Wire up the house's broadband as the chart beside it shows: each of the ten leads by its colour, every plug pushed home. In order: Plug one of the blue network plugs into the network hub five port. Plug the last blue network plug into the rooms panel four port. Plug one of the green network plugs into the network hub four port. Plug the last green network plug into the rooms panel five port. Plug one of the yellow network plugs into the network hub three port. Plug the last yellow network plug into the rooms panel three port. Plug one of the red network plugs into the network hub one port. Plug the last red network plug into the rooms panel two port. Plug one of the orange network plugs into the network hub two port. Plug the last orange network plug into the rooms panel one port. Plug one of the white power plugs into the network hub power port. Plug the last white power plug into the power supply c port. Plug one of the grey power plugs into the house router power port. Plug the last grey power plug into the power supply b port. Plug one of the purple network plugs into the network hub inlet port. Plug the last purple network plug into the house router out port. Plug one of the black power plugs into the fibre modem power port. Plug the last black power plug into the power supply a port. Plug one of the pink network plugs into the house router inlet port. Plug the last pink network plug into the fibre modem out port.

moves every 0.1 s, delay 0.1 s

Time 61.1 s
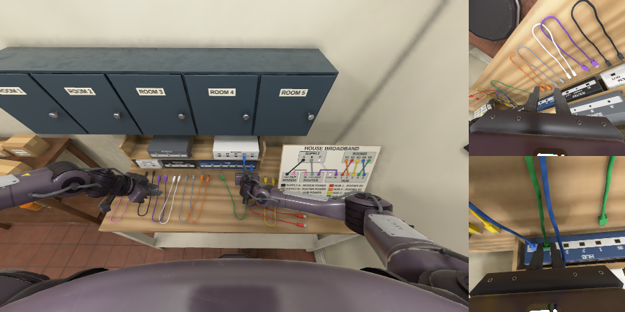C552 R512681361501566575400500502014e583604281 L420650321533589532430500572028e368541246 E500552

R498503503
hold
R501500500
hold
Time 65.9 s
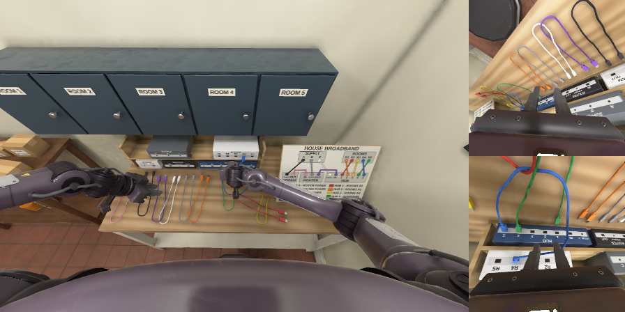C552 R491664355485577562403501475027e577609278 L420650321533589532430500572028e368541246 E500552

R487523497495490499500
R492515497497494500500
R495508497498496500500
hold
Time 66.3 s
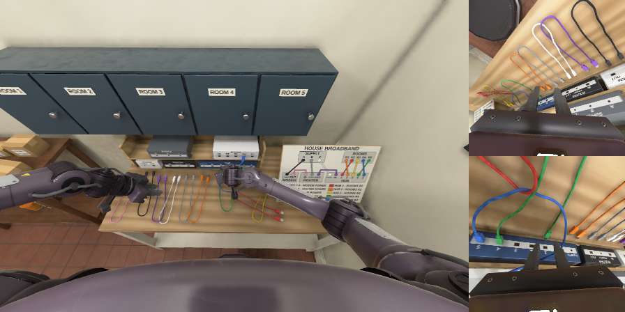C552 R484674355478581554408500462027e571610279 L420650321533589532430500572028e368541246 E500552

hold
hold
hold
hold
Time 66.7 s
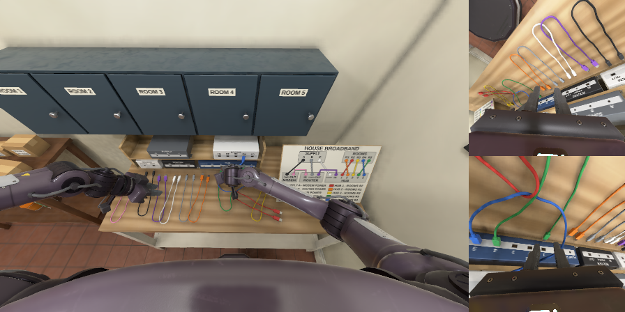C552 R484675354477582553408500460027e571610279 L420650321533589532430500572028e368541246 E500552

hold
R498500502500507500500
R495501506500514500500
R493501507500517500500
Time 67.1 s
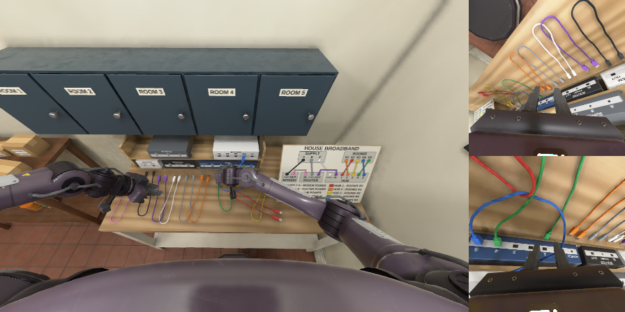C552 R483675356481582554406500467027e569611279 L420650321533589532430500572028e368541246 E500552

R492500507500517500500
R492500506501517500500
R493500506501517501500
R493500505500515501500
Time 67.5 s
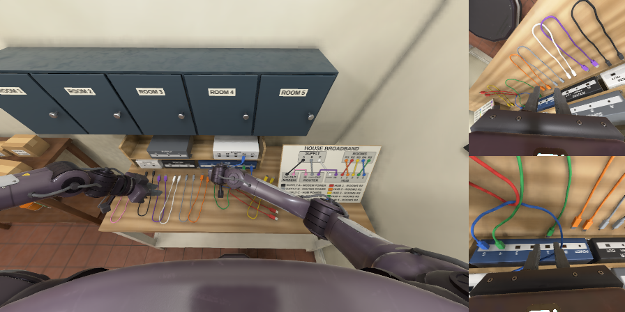C552 R481675359496582557400500492027e560611281 L420650321533589532430500572028e368541246 E500552

R494500505500512500500
R495500503500509500500
R496500502500506500500
hold
